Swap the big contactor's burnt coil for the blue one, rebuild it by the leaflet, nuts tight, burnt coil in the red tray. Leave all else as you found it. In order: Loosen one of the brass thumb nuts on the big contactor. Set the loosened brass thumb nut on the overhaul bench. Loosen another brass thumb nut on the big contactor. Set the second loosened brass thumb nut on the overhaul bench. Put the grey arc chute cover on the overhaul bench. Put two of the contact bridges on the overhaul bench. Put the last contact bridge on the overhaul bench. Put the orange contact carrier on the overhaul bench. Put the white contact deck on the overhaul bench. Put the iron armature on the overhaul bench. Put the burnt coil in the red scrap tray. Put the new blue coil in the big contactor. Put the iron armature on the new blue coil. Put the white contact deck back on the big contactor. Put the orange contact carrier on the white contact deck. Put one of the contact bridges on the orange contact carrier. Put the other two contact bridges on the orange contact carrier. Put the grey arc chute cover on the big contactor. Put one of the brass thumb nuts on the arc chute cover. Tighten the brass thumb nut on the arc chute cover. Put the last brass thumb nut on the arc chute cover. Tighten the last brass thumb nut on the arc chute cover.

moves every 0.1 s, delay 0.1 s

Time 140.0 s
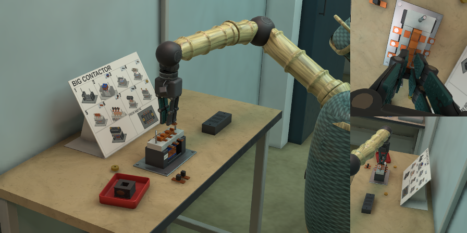C523 R499692692500600500413500550013e585634776

hold
hold
hold
R500504500
R500509500
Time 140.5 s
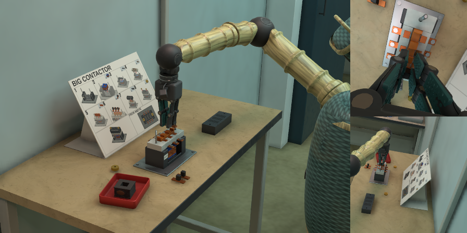C523 R499693692500600500413500550013e585635776

R500513500
R500513500
R500508500
hold
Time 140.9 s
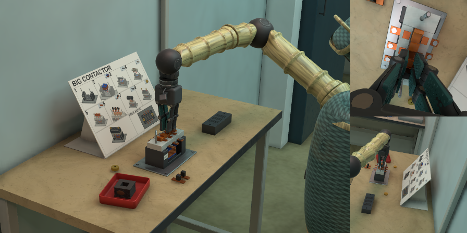C523 R499698692500600500413500550013e585636777

hold
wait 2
R500501499500500500517
hold
hold
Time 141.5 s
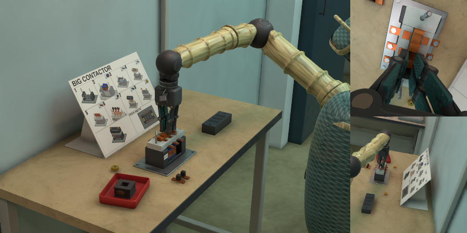C523 R499698692500600500413500550013e585636777

hold
R500496500
R500491500e500499499
R501484498e501496498
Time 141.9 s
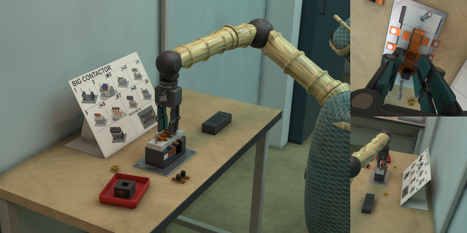C523 R499698692500600500413500550030e585636777

R502478494e501491494
R505476484e499487489
R509481472e495487484
R511490462501500500516e491488480
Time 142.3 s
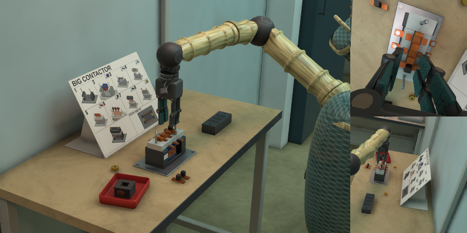C523 R501689687500600500413500550030e584632773

R513500455e487492478
R514510453e485495477
R514518455e484499478
R513525459
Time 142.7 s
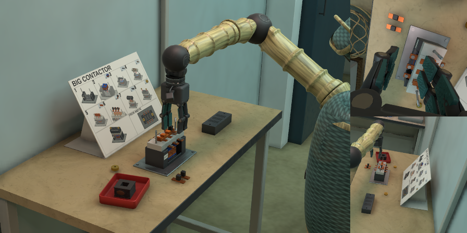C523 R506690668500600501413499550046e578629763

R510533465
R508538474e484512488
R505539484e486516495
R502533493e490514499
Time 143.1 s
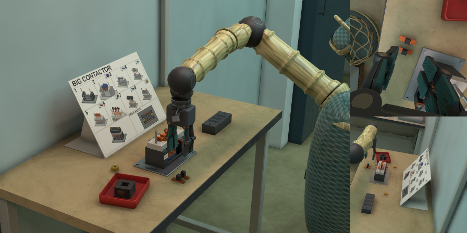C523 R511705655500600501413499550046e572633756

R501522498
R501512499499499500500
hold
hold
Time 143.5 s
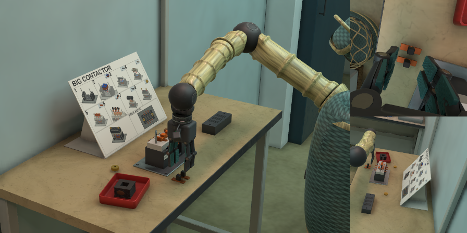C523 R511713654500600500413500549046e570635757

hold
R500504500500500500484
R500509501
R500515500
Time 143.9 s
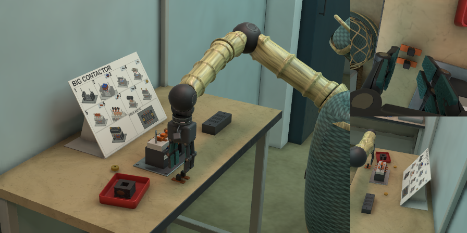C523 R511714654500600500413500549036e570636757

R500518500e495509500
R500516500e495510501
R500511500
R500505500
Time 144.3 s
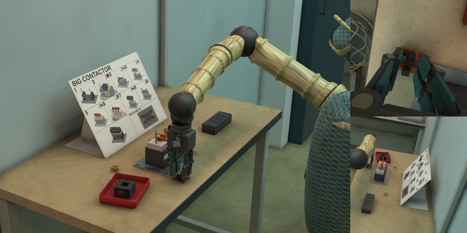C523 R511721654500600500413500549030e568639757

hold
hold
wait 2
R500500499500500500470
hold
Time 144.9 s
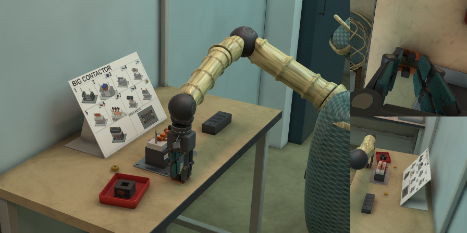C523 R511722654500600500413500549030e568640757

hold
hold
hold
hold
R501497500
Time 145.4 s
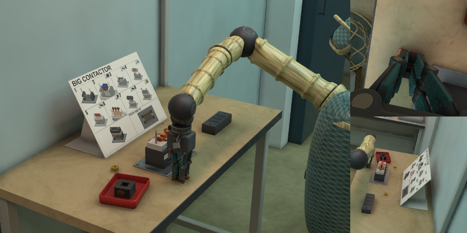C523 R511722654500600500413500549013e568640757

R501491500
R502481504
R504470511e513489510
R506463521e519488518
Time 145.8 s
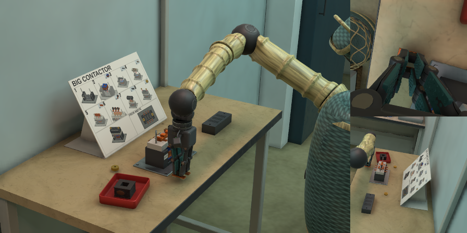C523 R511717655500600500413500549013e569637757

R507462531e524487523
R504462536e526488524
R498464538e524491522
R488467538e518494517
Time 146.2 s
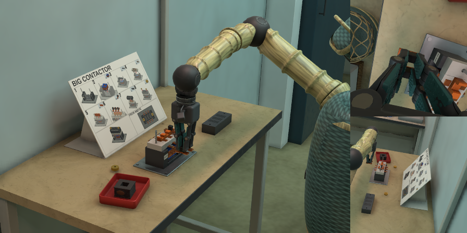C523 R513698670500600500413500549013e582631769

R478469535501501499500e511497510
R470474530e503499502
R466482522e495501495
R469494514e492504494
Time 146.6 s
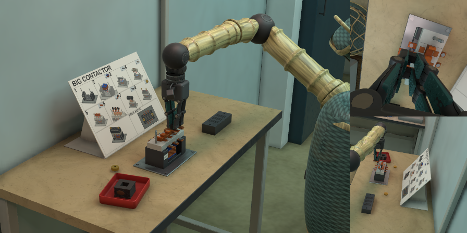C523 R503688683501600500413501550013e584631772

R479506507
R489513504500500501500
R496514501
R499511500
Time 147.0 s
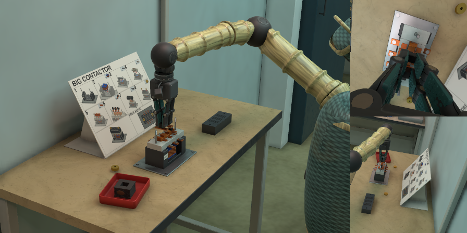C523 R496691686501600500413500550013e581633770

R500506499
hold
hold
R500499500
R500502500
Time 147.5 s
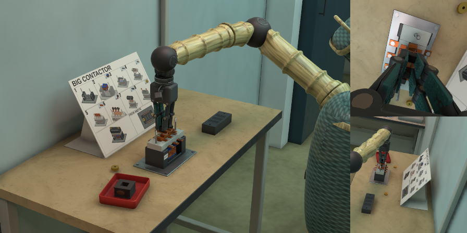C523 R496693686500600500413500550013e581634770

R499506500
R499511500e497507502
R499513499e496509503
R500511499
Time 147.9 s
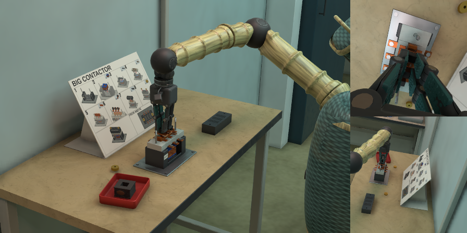C523 R495696686500600500413500550013e580636771

hold
hold
R500501500
hold
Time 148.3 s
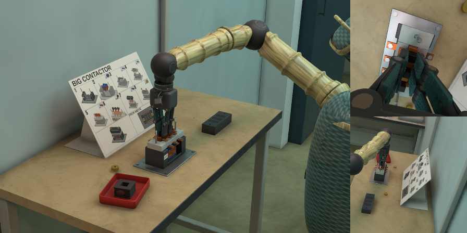C523 R495698686500600500413500550013e580637771

R500501500500500500517
hold
hold
hold
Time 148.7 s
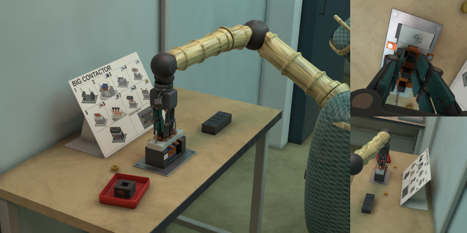C523 R495699686500600500413500550030e580637771

R500496500
R500490500
R503486504
R508486510
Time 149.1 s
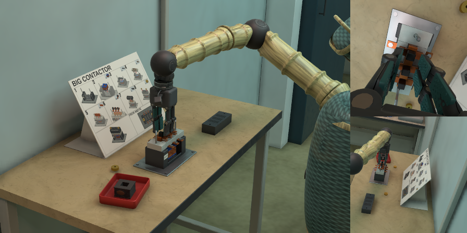C523 R496695686500600500413500550030e581635771

R515490521e518498518
R523495533e526502529
R529499542500500500540e534504536
R531501545500500500540e538505537
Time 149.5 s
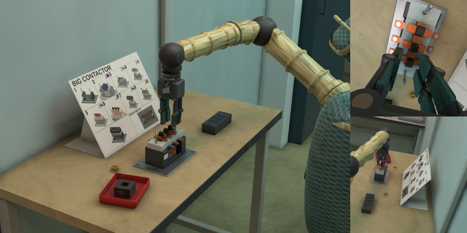C523 R503693697500600500413500550030e588635779

R532503544500499500540e539507535
R532505544e540508534
R532506545e540510532
R531507546e541512530
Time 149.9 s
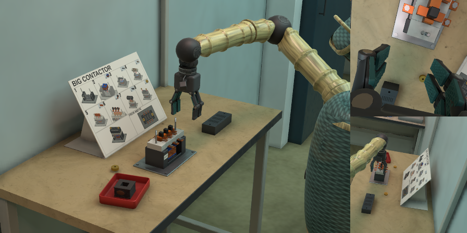C523 R517694716499600500413499549073e605637795

R531508545e542514528
R532508544e543515527
R532509545e544516525
R531510545e544517522
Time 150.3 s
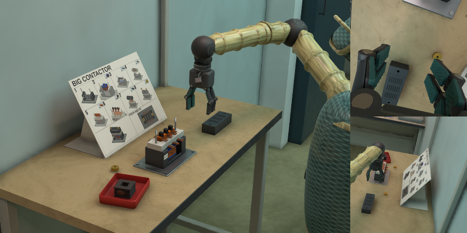C523 R532698739499600500413499549073e629645811

R530512543e543519520
R529513542e542519518
R525514536e536518514
R518516525e526516510
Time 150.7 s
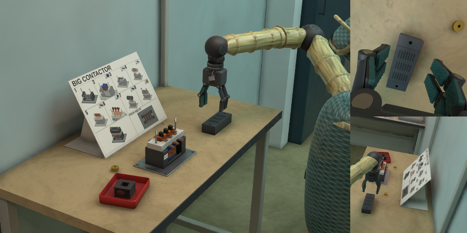C523 R543703755499600499413500549073e644652817

R510516514
R503516505
R500512500
hold
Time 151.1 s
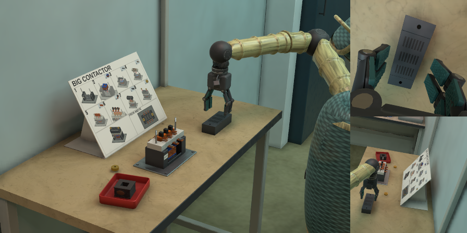C523 R547710760500600499413500549073e651657820

hold
hold
hold
R500506500
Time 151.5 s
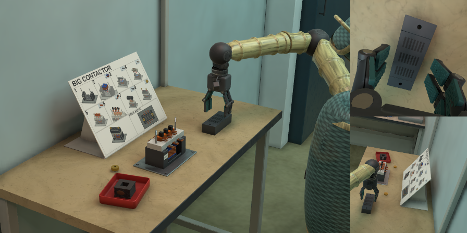C523 R547711760500600500413500549073e651657820

R500513499500501499500
R500518499
R499520499
R500518499e498509502
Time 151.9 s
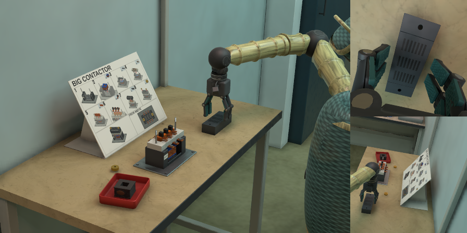C523 R547716760501600500413501550073e650658821

R500515499e498509502
R500508500
hold
hold
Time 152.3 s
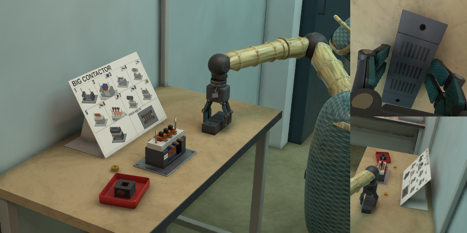C523 R547722760501600500413501550073e650661821

R500500499
R500500499500500500472
hold
hold
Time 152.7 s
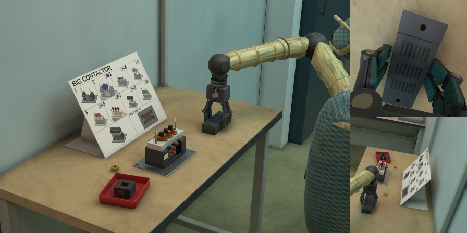C523 R547722760501600500413501550060e650661821

hold
R500499500
R500494500
R499486499
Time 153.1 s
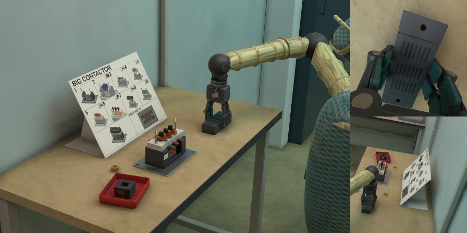C523 R547721760501600500413501550058e650661821

R497473495
R494462490e491485494
R488457482501500500500
R482459474
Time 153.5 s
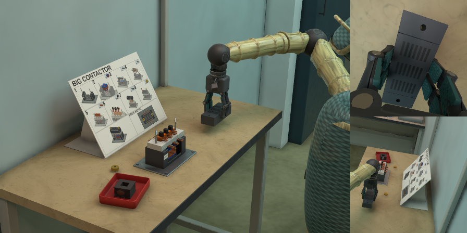C523 R545709757500600500413501550057e649657820

R478463468
R476468465e465477482
R474471462e462480480
R473475461e462480478
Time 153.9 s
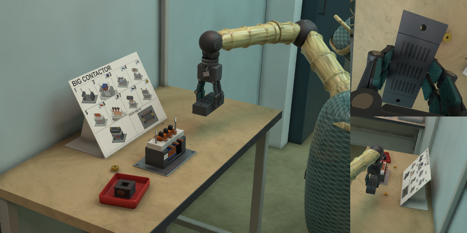C523 R535694744501600500413500550057e636646813

R472478459e462480476
R472480459e462481474
R471482459e463482472
R471483459e463484471
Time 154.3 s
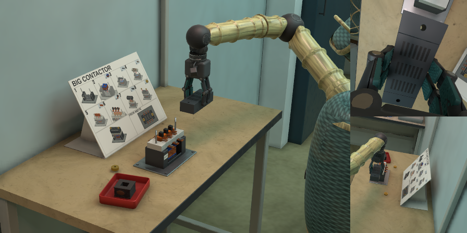C523 R523685726501600500413501550057e619637802

R471485457e463486469
R471488457e464487468
R470490457e465489466
R470491458e466491465
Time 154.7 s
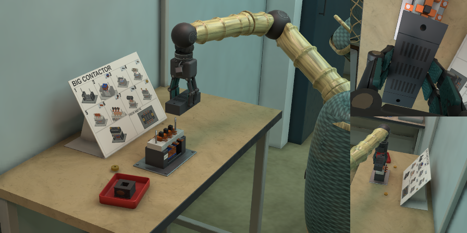C523 R510679708501600500413501550057e602631788

R472495459e468494467
R476499464e472497471
R483507475
R490513487
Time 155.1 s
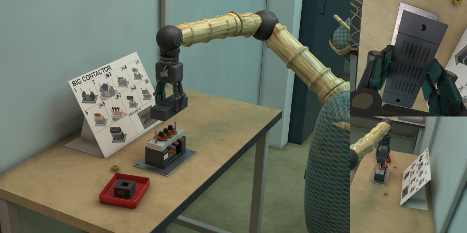C523 R498679690501600501413501550057e586628772

R496514496
R500513499
R501508499
hold
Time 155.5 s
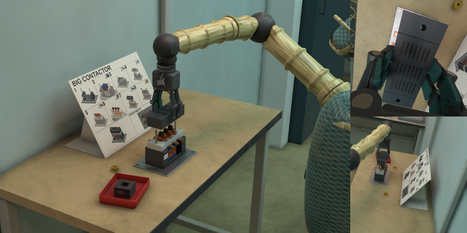C523 R497684689501600500413500550058e585630771

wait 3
R500503500
R500507500
R500509500e499507504
R500509500
